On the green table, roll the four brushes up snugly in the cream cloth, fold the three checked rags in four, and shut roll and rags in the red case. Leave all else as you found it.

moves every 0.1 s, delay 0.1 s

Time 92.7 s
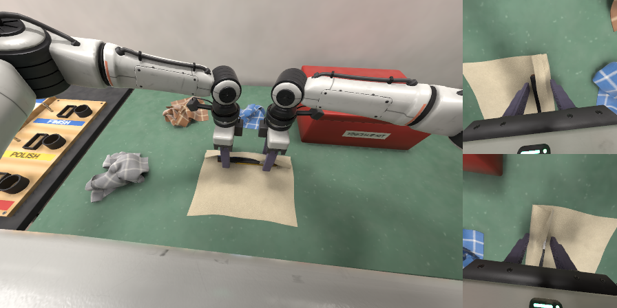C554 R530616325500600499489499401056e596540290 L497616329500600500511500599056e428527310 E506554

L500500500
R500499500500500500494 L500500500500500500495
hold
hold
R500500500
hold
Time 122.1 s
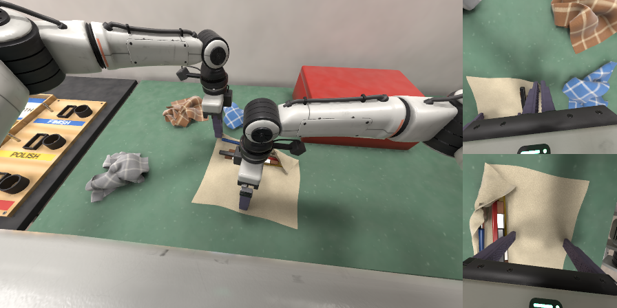C554 R513617303500600500475500403128e587542294 L489606347500600500511500599007e426525309 E506554

hold
hold
hold
hold
hold
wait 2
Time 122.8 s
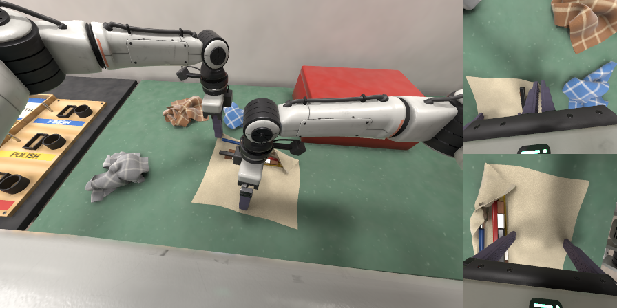C554 R513617303500600500475500403128e587542294 L490606347500600500511500599007e426525309 E506554

hold
hold
hold
hold
hold
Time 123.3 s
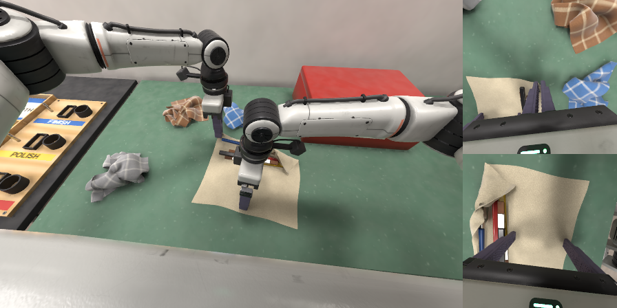C554 R513617303500600500475500403128e587542294 L489606347500600500511500599007e426525309 E506554

hold
hold
hold
hold
hold
hold
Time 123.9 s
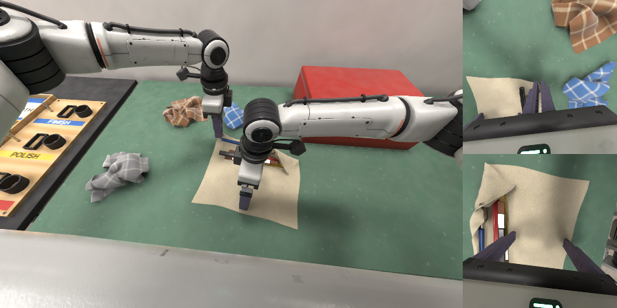C554 R513617303500600500475500403128e587542294 L489606347500600500511500599007e426525309 E506554

hold
hold
hold
hold
hold
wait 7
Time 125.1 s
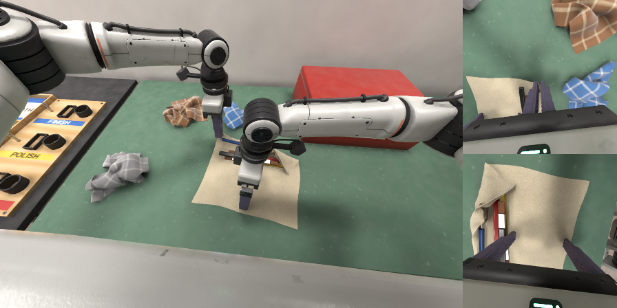C554 R513617303500600500475500403128e587542294 L489606347500600500511500599007e426525309 E506554

hold
hold
hold
hold
hold
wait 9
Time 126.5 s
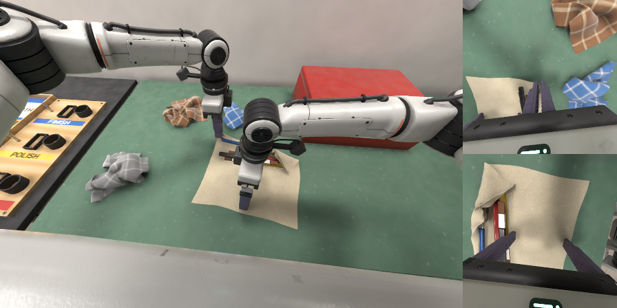C554 R513617303500600500475500403128e587542294 L489606347500600500511500599007e426525309 E506554

hold
hold
R500501500
R500501500500499500500 L500500499
R499501498500498500500 L498501497
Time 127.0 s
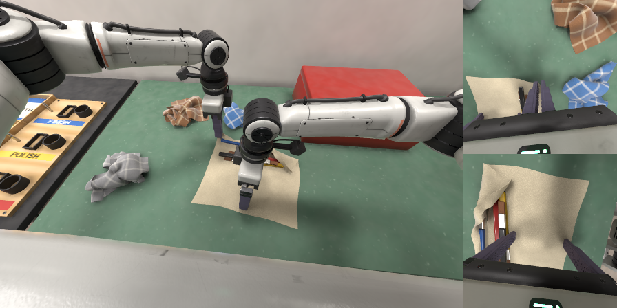C554 R513617303500600500475500403128e587542294 L490606347500600500511500599007e426525309 E506554

R498501495500498500500 L495503495
R497501493500498500500 L494504494
R497501493500498500500 L494504494
R497501493500498500500 L494503494
R497501493500497500500 L495504494500500499500
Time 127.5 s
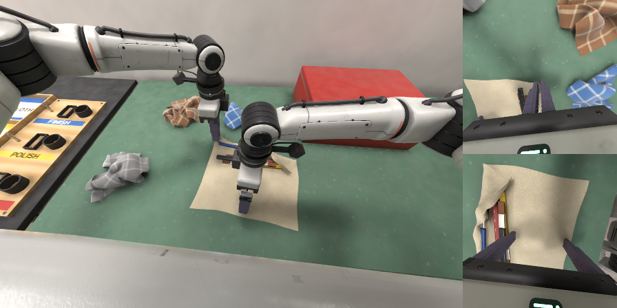C554 R512617301500600500479500402128e587542294 L487608344500600500511500599007e423525309 E506554

R497501493e499498501 L495504494
R497501493500498500500e499498501 L494504494
R497501493500498500500e498499501 L495503494
R497501493500497500500 L494503494
R498501493 L494504494
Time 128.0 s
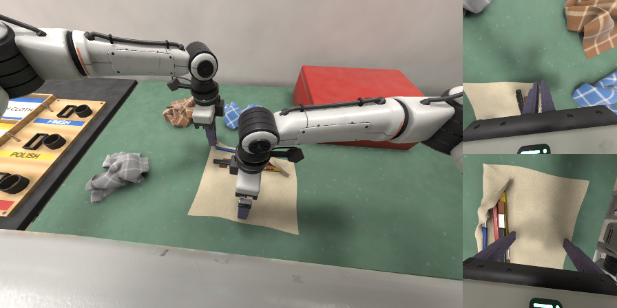C554 R511617297500600500483500401128e586541295 L484610341501600500511500599007e419526307 E506554

R498501493500498500500 L495504494
R497501493500498500500 L495506495
R497501493500498500500 L495508496
R498501493500498500500 L495509497
R498501493500498500500 L495509498500500500506
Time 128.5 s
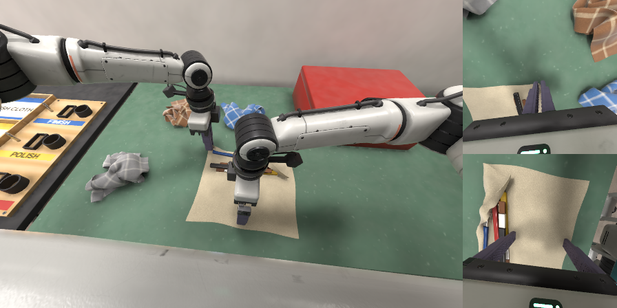C554 R510617293500600500487500401128e584542295 L481613338501600500511500599007e415527307 E506554

R498501495500498500500 L497505498
hold
L500500500
L500500501500500500512
hold
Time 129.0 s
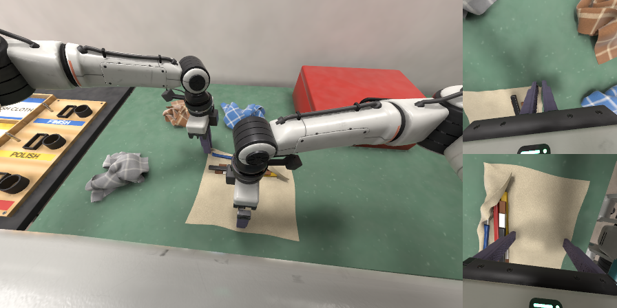C554 R509617292500600500489500401128e584542295 L480615338501600500511500599023e414528306 E506554

hold
hold
hold
R500493500500500500490 L500491501500500500505e502492500
R500485500500500500490 L501482502500501501510
R500481501501500500481 L501478503
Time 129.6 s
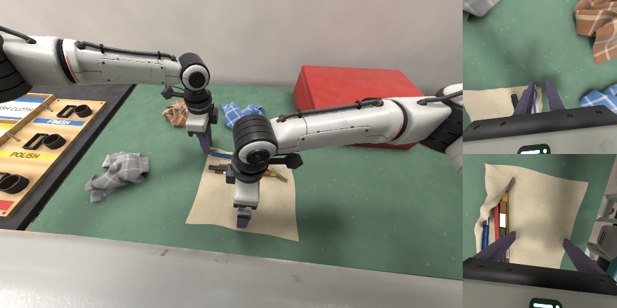C555 R509615292500600500489500401128e584541295 L480612338500600500511500599035e414527306 E506554

R501482501500500500478 L500479503500500500505
R503483502 L500480504
R507485503500500500472 L500481503
R513488506 L501488502
R519491509500500499490 L500496501500500501500
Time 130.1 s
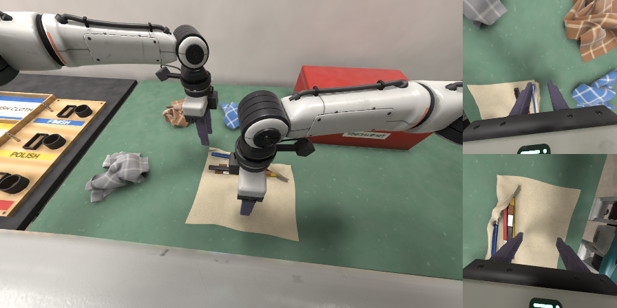C554 R511606293500600500489500401090e586536295 L480601340500600500512500599040e414522305 E506554

R524494511
R527496512500500500490
R528497512
R528497512500500500490
R528496513e524494485
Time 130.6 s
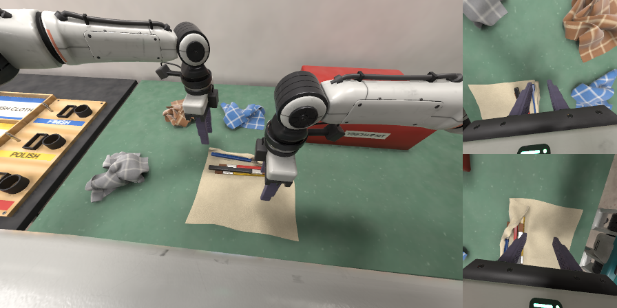C554 R525603299500600500489500401061e598534289 L480601340500600500512500599040e415521306 E506554

R528496513500500499490
R528496512
R528496512500501500490
R528496513
R526497512
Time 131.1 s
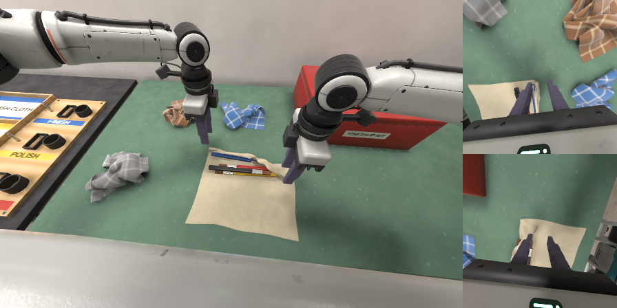C554 R541601306500600500488500401040e610533281 L480601340500600500512500599040e415521306 E506554

R516498507
R506500502
hold
hold
L503504496500499500497
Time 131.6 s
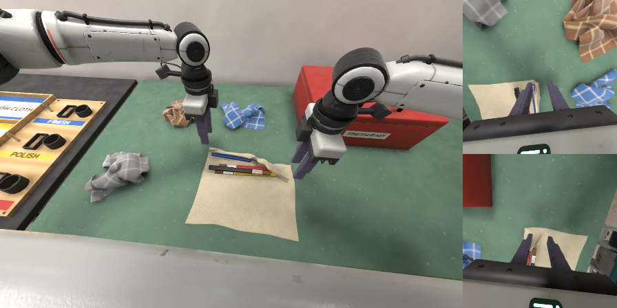C554 R546600309500600500488500401040e615533277 L480601340499600500512500599040e415521306 E506554

L506507492500498500500
L507509491500497500500
L507509491500497499500
L506509491500497499500
L506508491500497500497
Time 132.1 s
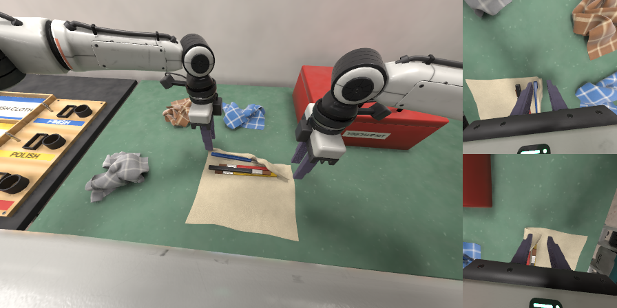C554 R546600309500600500488500401040e615533277 L483605336500600500507500600037e416522306 E506554

L507508491500497500500e506499502
L507508492499497500497
L504504495
L501502498500500500497
hold
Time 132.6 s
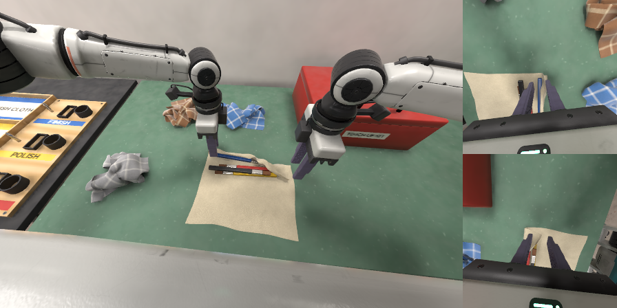C554 R546601309500600500488500401040e615533277 L486609332500600500503500600028e418523307 E506554

L500500500500500500497
hold
L500500500500500500497
L500502500
L500504501
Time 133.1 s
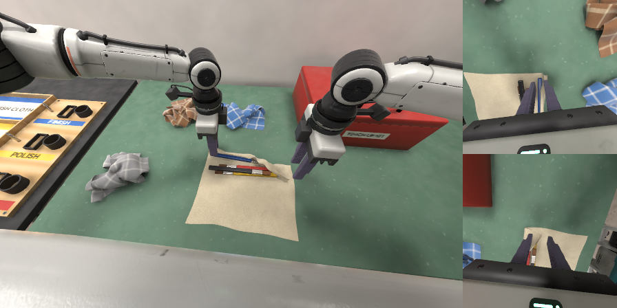C554 R546601309500600500488500401040e615533277 L486609332500600500503500600022e418523307 E506554

L500506501
L500506500
L500505499
L500504500
L500505500
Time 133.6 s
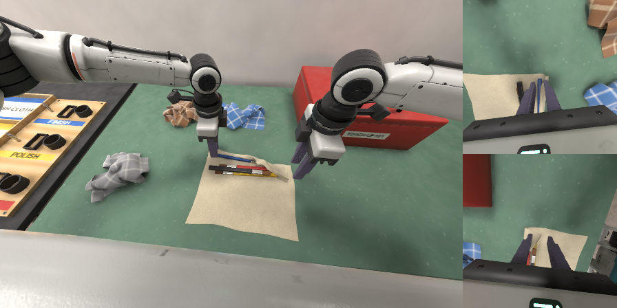C554 R546601309500600500488500401040e615533277 L486612332500600500503500600022e418525307 E506554

L499505501
L500505500500499499500
L500505500
L500505500500500500500
L500505500
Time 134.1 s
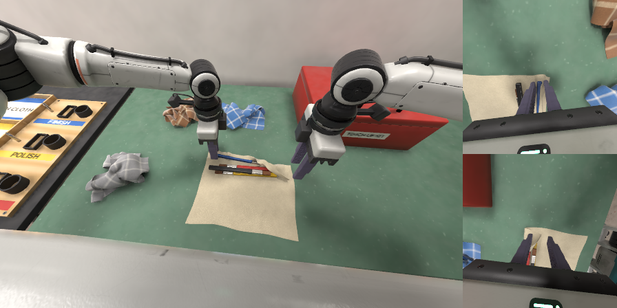C554 R546601309500600500488500401040e615533277 L486615332501600500502500600022e418526307 E506554

L500503500
L500501500500500500497
L500500500500500500496
L500500500500500500509
hold
hold
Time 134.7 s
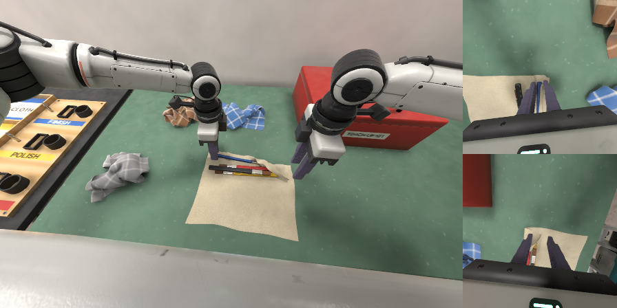C554 R546601309500600500488500401040e615533277 L486616332500600500502500600018e418527307 E506554

hold
hold
hold
hold
L500500500500500500497
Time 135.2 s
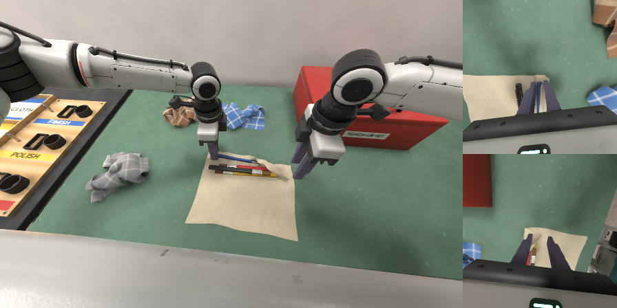C554 R546601309500600500488500401040e615533277 L486616332500600500502500600021e418527307 E506554

L500500500500500500496
L500500500500500500508
L500500500500500500497
hold
hold
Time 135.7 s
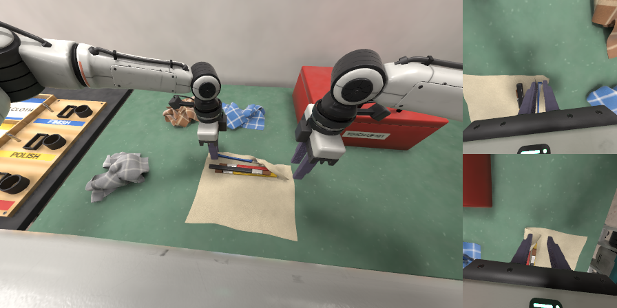C554 R546601309500600500488500401040e615533277 L486616332500600500502500600017e418527307 E506554

hold
L500500500500500500497
hold
hold
hold
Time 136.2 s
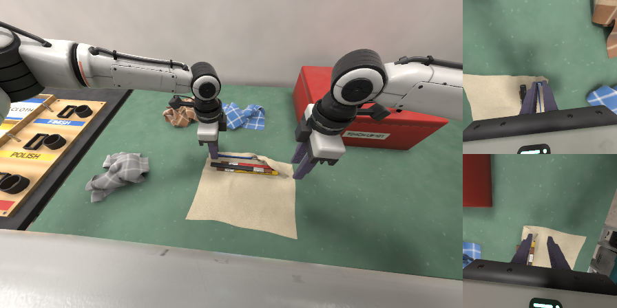C554 R546601309500600500488500401040e615533277 L486616332500600500503500600014e418527307 E506554

hold
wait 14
L500500501500499500507
hold
L500500500
hold
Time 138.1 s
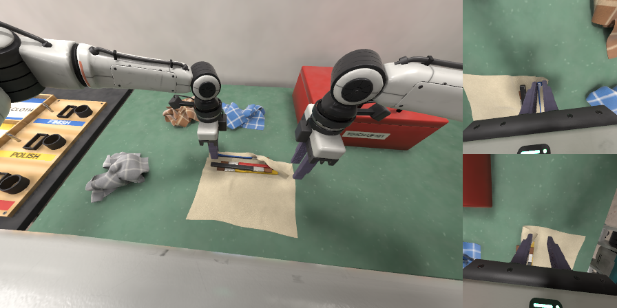C554 R546601309500600500488500401040e615533277 L486616332500600500502500600020e418527307 E506554

hold
L497500500
L494500501
L493500501
L493501501
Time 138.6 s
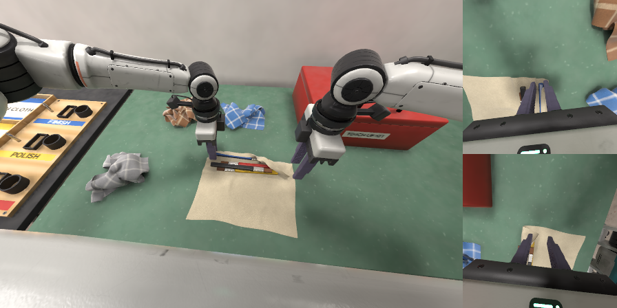C554 R546601309500600500488500401040e615533277 L485616333500600500502500600021e417527307 E506554

hold
hold
L500500500500500501497
L500500500500500501496
L500500500500500500508
